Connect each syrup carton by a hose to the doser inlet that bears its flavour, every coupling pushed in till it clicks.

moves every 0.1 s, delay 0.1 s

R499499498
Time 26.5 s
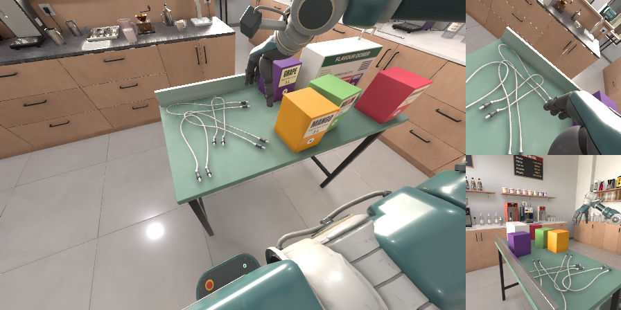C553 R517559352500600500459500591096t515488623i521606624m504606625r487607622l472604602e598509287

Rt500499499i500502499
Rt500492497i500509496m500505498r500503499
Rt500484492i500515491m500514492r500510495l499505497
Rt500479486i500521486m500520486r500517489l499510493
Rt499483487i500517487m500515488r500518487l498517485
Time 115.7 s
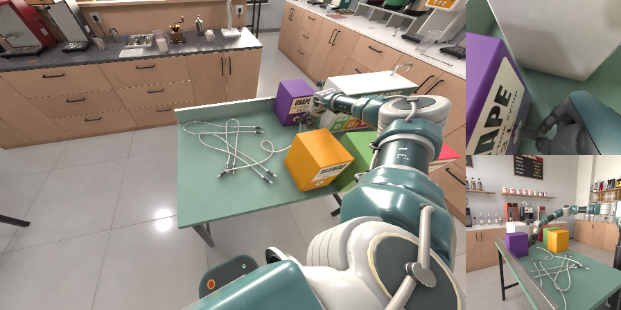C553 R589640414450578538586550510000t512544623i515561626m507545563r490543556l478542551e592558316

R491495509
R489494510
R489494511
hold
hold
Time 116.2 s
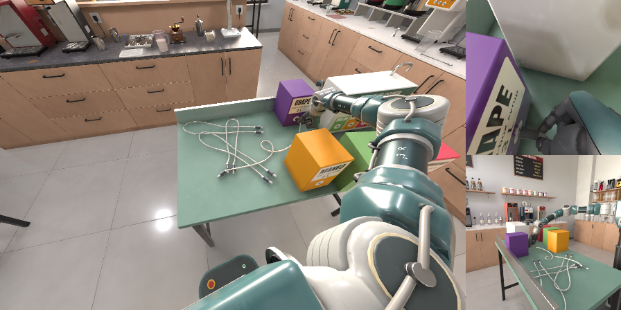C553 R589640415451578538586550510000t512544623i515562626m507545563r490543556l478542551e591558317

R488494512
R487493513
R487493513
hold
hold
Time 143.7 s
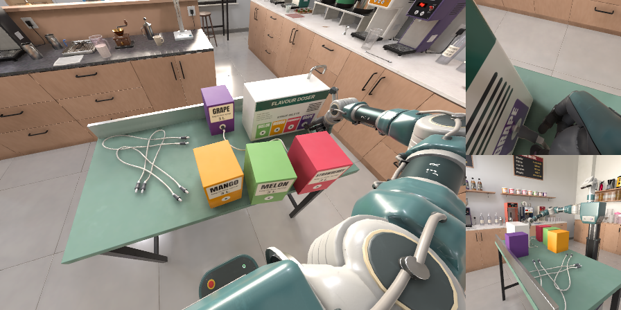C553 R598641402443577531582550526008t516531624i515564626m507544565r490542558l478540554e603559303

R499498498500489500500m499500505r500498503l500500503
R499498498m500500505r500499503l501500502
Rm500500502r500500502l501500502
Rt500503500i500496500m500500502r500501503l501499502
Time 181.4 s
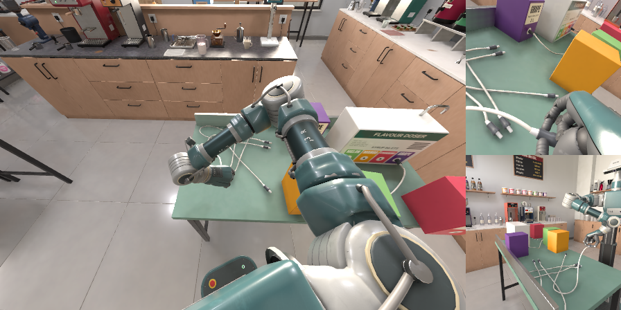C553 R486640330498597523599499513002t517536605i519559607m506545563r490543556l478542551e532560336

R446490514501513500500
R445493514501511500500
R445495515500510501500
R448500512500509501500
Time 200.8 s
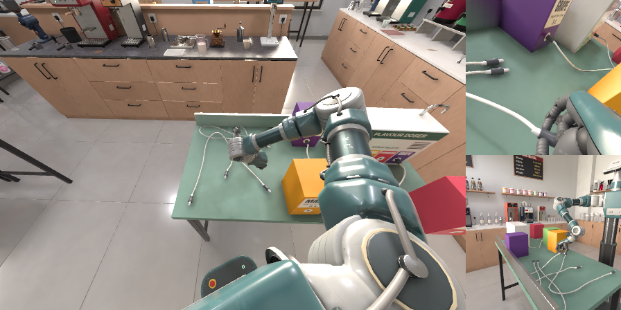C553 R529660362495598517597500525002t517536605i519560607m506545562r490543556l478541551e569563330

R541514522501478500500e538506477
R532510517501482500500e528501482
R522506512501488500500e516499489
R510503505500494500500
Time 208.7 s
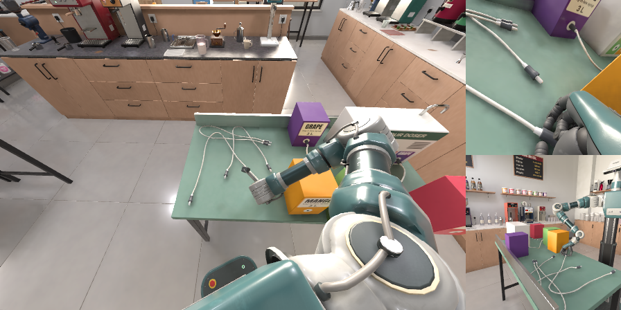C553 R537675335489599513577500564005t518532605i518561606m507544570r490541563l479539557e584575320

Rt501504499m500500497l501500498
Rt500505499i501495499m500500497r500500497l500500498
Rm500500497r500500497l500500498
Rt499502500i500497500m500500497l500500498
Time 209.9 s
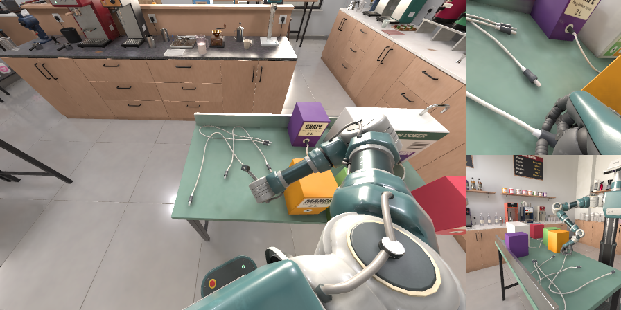C553 R536671334489599513578501562003t518534606i519559607m507545563r490542557l478541552e584573319

R468463493501519499500t500505498i500495498e475497518
R461463491500522499500t501506497i501494497e464499522
R458464492500523499500t500507497i501493497e458499522
R455470492500521500500t501508496i502492496e451494522
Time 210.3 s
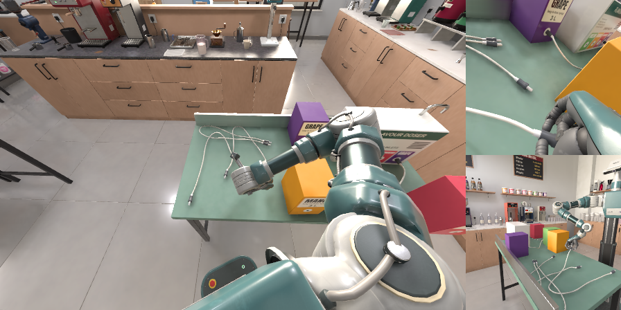C553 R524656332493598516591500541003t518534606i518559607m507545563r490543556l478542551e575572326

R452476493500519500500t501509496i502491495e442483523
R448483495500516500500t501510496i502490495e435478520
R445488497499514499500e433474515
R444493497499512500500t501511495e434476508
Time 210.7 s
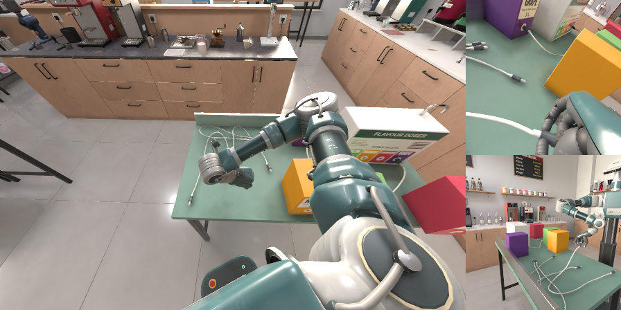C553 R505645330497598518599500515002t518535606i519559607m507545562r490543556l478542551e551567335

R444495497500512500500e435482501
R447503494500512500500e442493496
R452511492500510500500e449508492
R465524488500506500500e463520491
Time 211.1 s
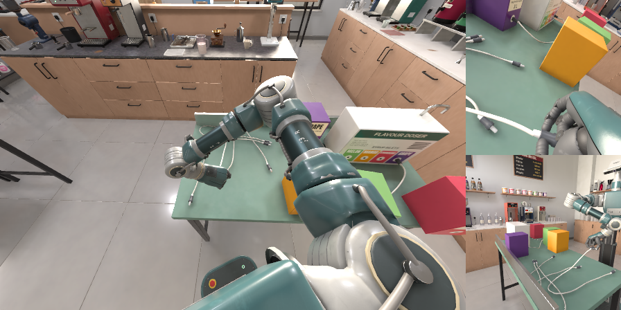C553 R483644329501598518600500497002t517535606i519559607m507545562r490543556l478542551e524560335

R479534485e475527491
R495540482500499501500e488533492
R505540481500496501500e498530494
R509532483500495501500
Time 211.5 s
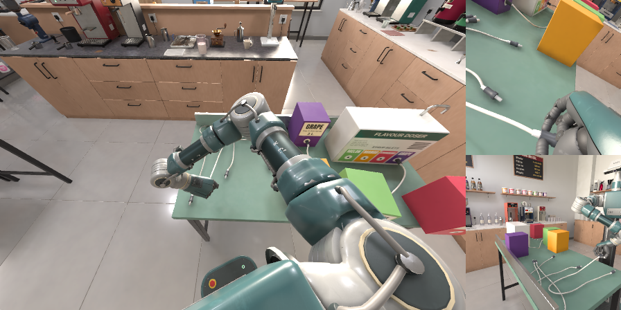C553 R473657324502598518600499492002t517535606i519559607m507545562r490543556l478542551e513570332

R507521488500496501500
R503510494500498500500
R500503497500499500500
hold
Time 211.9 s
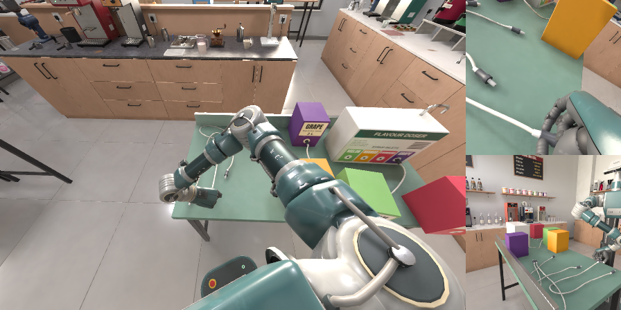C553 R476666319500598517600500497002t517535606i519559607m507545562r490543556l478542551e513576330

hold
R502503499500497500500
R505507499500493500500
R509511498500488500500
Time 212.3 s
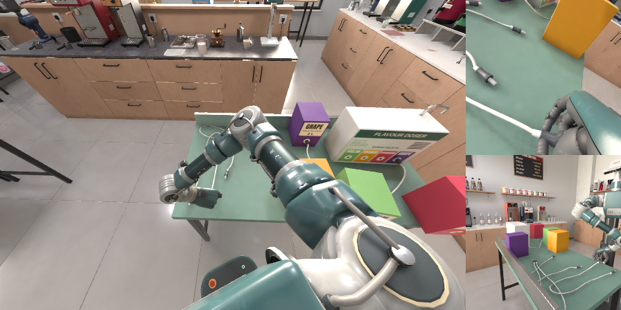C553 R476667319500598517600500499002t517535606i519559607m507545562r490543556l478542551e513576330

R510513498500485500500e508508500
R509513498500486500500e509512499
R507509498500490500500t502508496i501492496e508511499
R503504498t500503499i500497499e504506499
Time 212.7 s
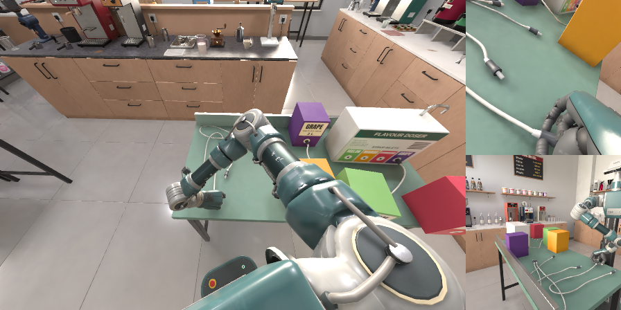C553 R480672319497599517599500517002t517535606i519559607m507545562r490543556l478542551e515579330

R500501499t500499500i500501500
Rt499499500
Rt500498500i500502499
Rt500497501
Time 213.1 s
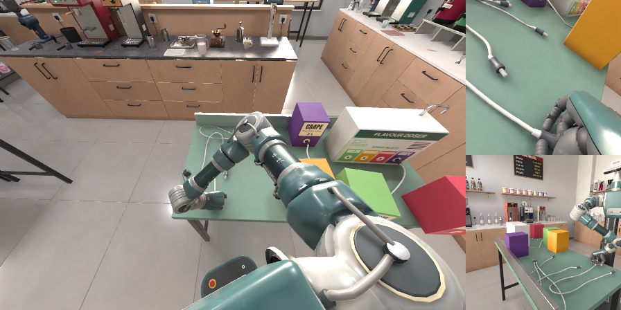C553 R480674319496599517598500521004t518534606i519560608m507545562r490543556l478542551e516581330

Rt500494501i500506499m500500502r500499501l500499501
Rt500493501i499507500m500499506r500499504l500499504
Rm500498507l500499503
Rt500497499m500499507r500499507l501498505
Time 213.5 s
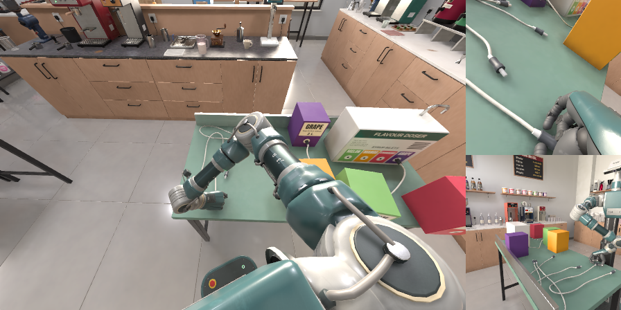C553 R480674319496599517598500521012t517528607i518566607m507544565r490542558l478541552e516581330

Rm500500506l500500503
Rr500499505l500500503
Rr500500502l500500502
Rm500500501r500500502l501499502
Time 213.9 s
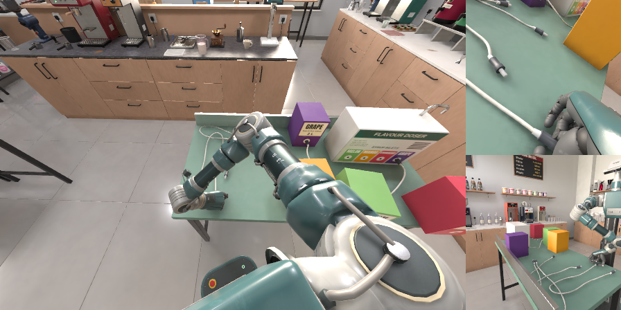C553 R480674319496599517598500521016t518525606i517568607m507543573r490541564l478540557e516581330

Rr500500501l501499502
R500499499
R500496499501499500500t500503500i500498500r500500499
R500491499t500501500i500499500r500499500
R500484501501500500500t500503499i500497499r500500499l500500499
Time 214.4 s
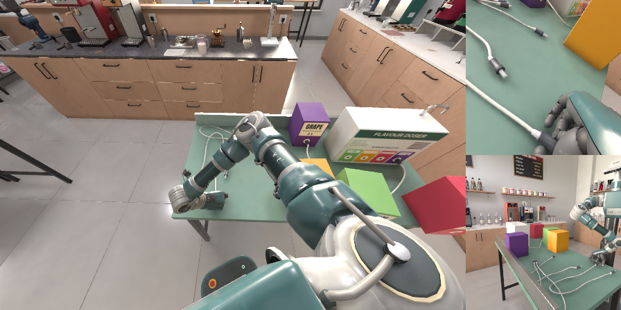C553 R480673319496598517598500522014t518526606i517567607m507543574r490540566l479539560e517581330

R501478505500503500500t499500500i500501500r500500501l500501500
R504478515500508500500l501500500
R508481527500513500500t500499501l500500501
R512486541500518499500
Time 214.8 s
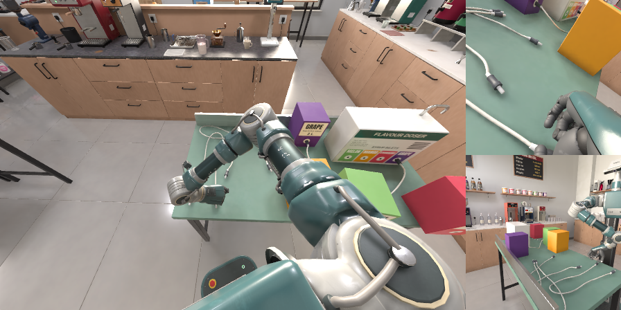C553 R482664323497598518599500515014t517527606i517568607m507543574r490540566l479539559e520576333

R514490549500522499500
R513495547500522500500r500500499
R511499539500518500500
R507502525501512500500
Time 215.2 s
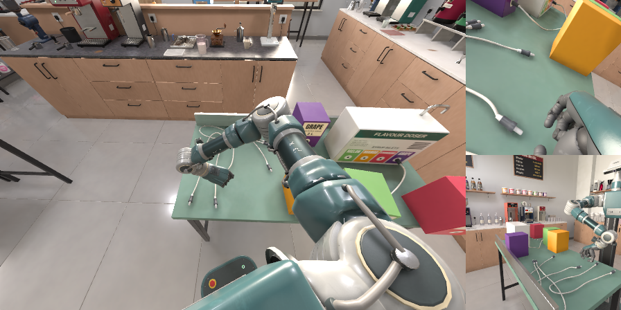C553 R487661342503599517599500485014t517526607i517568607m507543574r490540566l478539560e527572334

R504503513501507500500
R501502504
hold
R500500499
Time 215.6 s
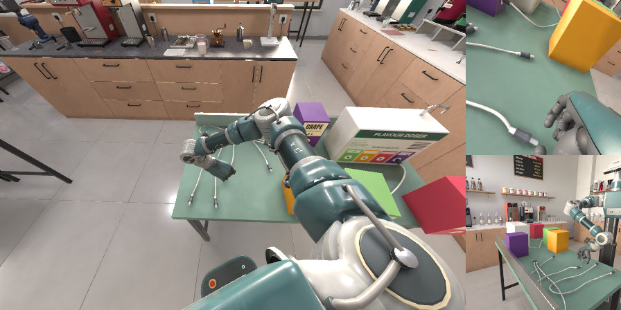C553 R489662348504598517597500476014t517526607i517568607m507543574r490540566l478539560e529573334

hold
R500501499t500501500i500499501
R502506504t500503499i500498500l501500499
R504512509500499500500t500501500i500499500l501500500
R506518512
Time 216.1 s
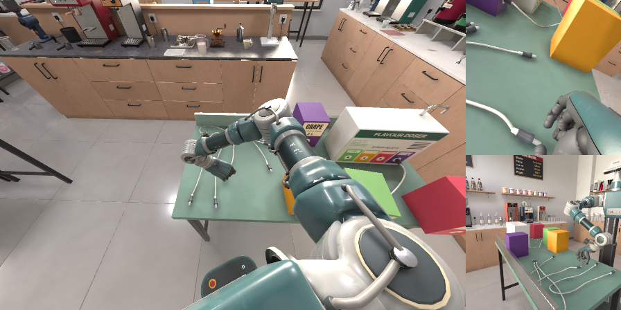C553 R490664349504598517597500476012t517528606i517567608m507543574r490540566l479539560e529574334

R506522513500499500500
R504521508
R501517502
R499510498
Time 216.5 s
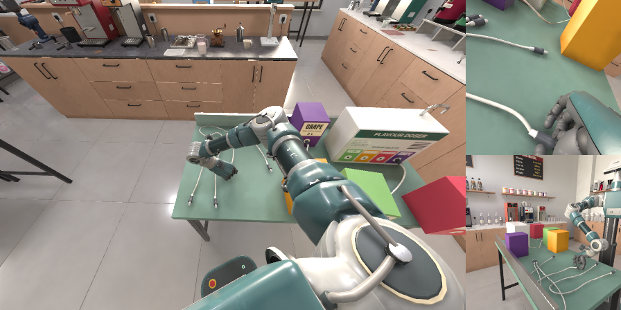C553 R492672354504599517597500478012t517528606i517567607m507543574r490540566l479539560e527578333

R499505498
R500502499
R500502499m499500502
hold
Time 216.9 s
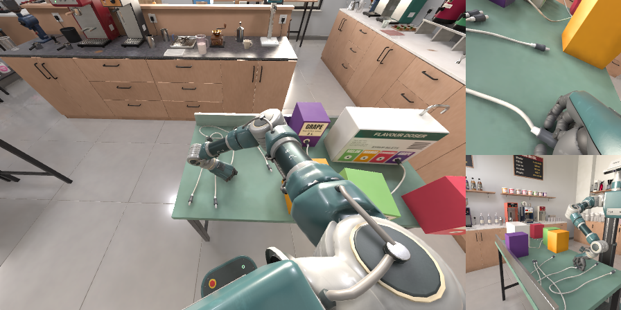C553 R492674354504598517597500478012t517528606i517567607m507543572r490540566l479539560e526580332

hold
Ri500499500
R500502499t500503499i500497499m500500501r500500499l500500499
Rt501506498i501494498m501501498r500500497l500500497
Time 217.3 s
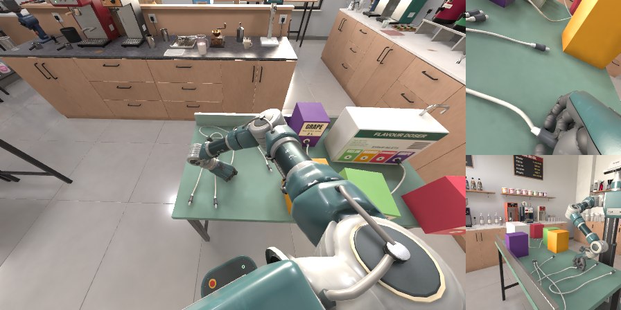C553 R492674354504598517597500478012t517528607i517566607m506543572r490540566l479539560e526580332

Rt501509497i502492497m501500497
Rm500500497r500500497l501500497
Rt500506498i500495499m500500497r500500497l501501497
Ri500496499m500500497
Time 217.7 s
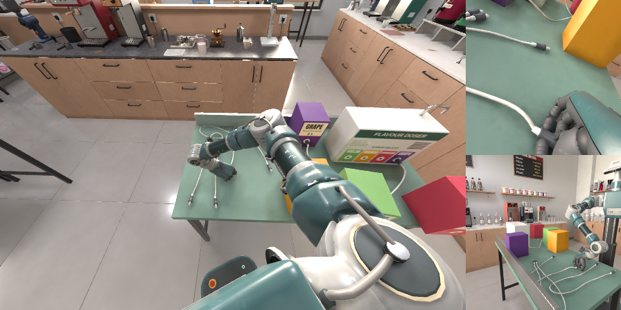C553 R492675354504598517597500478003t518534605i519560605m506543569r490540562l479539556e527580332

R500500498t500505499i500495499m500500497r500500497l500500498
Rt501506498i501494498m500500497r500500497l500500498
Ri501493498l500500498
Rt500507498m500501498r500501498l500501498
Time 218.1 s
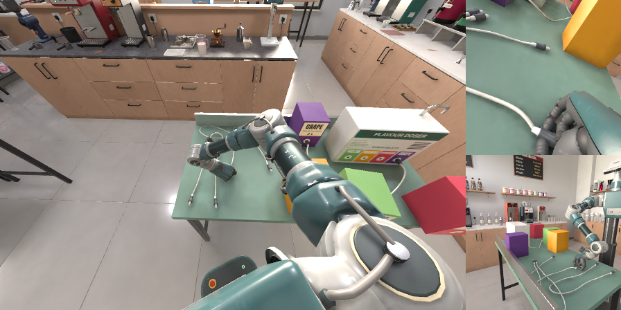C553 R492675354504598517597500478002t518535605i518560606m506544565r490540559l479540553e527580332

hold
Rt500508497i501492497m500501499r499501499l500501499
R500495499t501509496i502491496m500501499r499501499l500501499
R501489499t501510496i502490496
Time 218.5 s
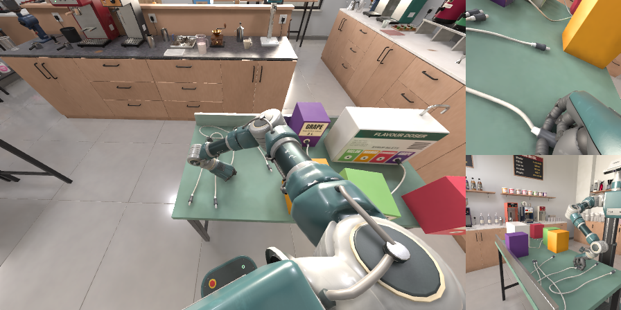C553 R492675354504598517597500478002t518535605i518560607m506545563r490541557l479541552e527580332

R505480502501498500500i502490495r500501499l500501499
R512474505502496500500t501510495r500501499
R523471510504494499500r500502499
R532472514505492499500
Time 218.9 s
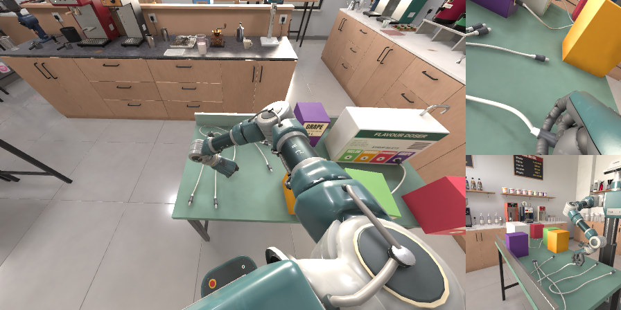C553 R496666356503598519598500481002t518535606i519559607m506545563r490542556l478542551e531575334

R538473517505491499500
R540473518505490499500
R540473518506490499500
R540474519506490500500
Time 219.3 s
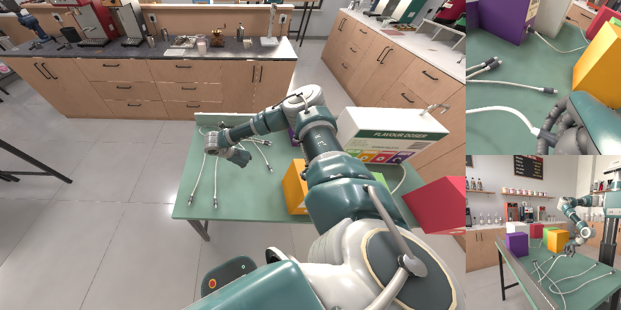C553 R511655363501597526600500495002t518535606i518559607m506545563r490543556l478542551e546565335

R539475520506490500500
R538475522506490500500e543488487
R535477527507490500500e542492486
R532480532508490501500e535491485
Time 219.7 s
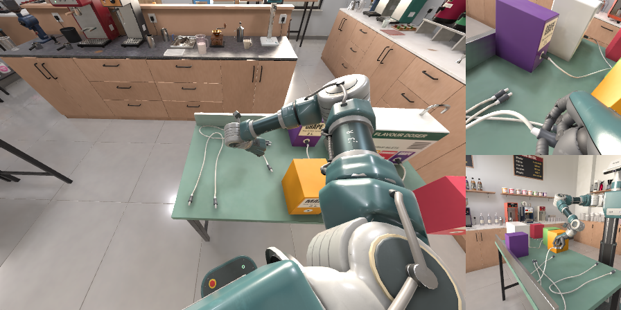C553 R527645373497594534600500509002t518535606i518559607m506545563r490543556l478542551e565556332

R530481536508490501500e532497485
R528482538509491501500e531503484
R529482539509491501500
R528483539509490502500
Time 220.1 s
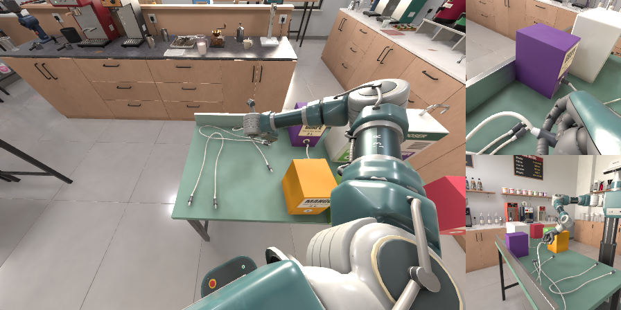C553 R539637389490590543597500523002t518535606i518559607m506545563r490543556l478542551e579555325

R527483539508490503500
R526484540508491503500
R522487542508491503500
R518492545507491503500
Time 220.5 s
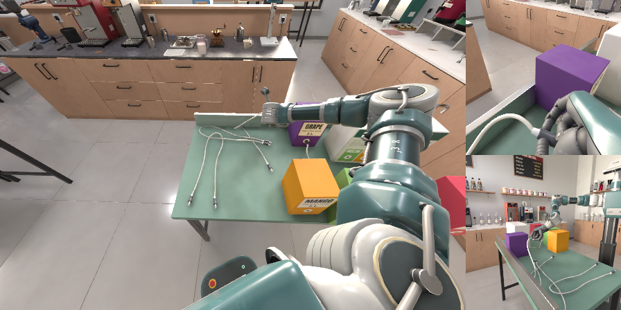C553 R550631407480584551593500536002t517535606i518559607m506545563r490543556l478542551e587554320

R514497547506492503500
R511501547506492502500e483505512
R510510538503494501500
R511519527499496499500
